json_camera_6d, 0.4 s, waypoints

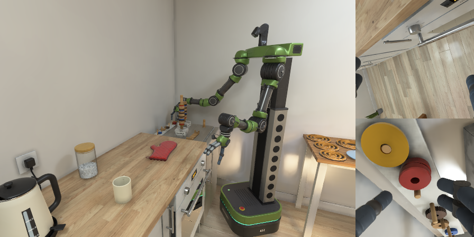R -39 8 2120, -27 96 -2, 71 19 -68, 56, tips 0 -37 145, 12 36 146, -12 36 146. L 209 229 1110, -54 82 -18, 60 52 61, 126, tips 0 75 145, 12 -74 147, -12 -74 147. Base. Camera 1513, -1 -96 -28
{"right": {"position": [-0.039, 0.008, 2.120], "rotation": [0.644, 0.203, 0.737, 0.714, 0.187, -0.675], "gripper": 0.056, "thumb": [0.000, -0.037, 0.145], "index": [0.012, 0.036, 0.146], "middle": [-0.012, 0.036, 0.146]}, "left": {"position": [0.209, 0.229, 1.110], "rotation": [-0.596, -0.220, 0.772, 0.597, 0.522, 0.610], "gripper": 0.126, "thumb": [0.000, 0.075, 0.145], "index": [0.012, -0.074, 0.147], "middle": [-0.012, -0.074, 0.147]}, "base": [0.000, 0.000, 0.000]}

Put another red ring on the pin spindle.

{"right": {"position": [-0.040, 0.036, 2.127], "rotation": [0.644, 0.204, 0.737, 0.713, 0.187, -0.675], "gripper": 0.056, "thumb": [0.000, -0.037, 0.146], "index": [0.012, 0.036, 0.147], "middle": [-0.012, 0.036, 0.147]}, "left": {"position": [0.209, 0.229, 1.110], "rotation": [-0.597, -0.221, 0.772, 0.596, 0.522, 0.610], "gripper": 0.126, "thumb": [0.000, 0.075, 0.145], "index": [0.012, -0.074, 0.147], "middle": [-0.012, -0.074, 0.147]}, "base": [0.000, 0.000, 0.000]}
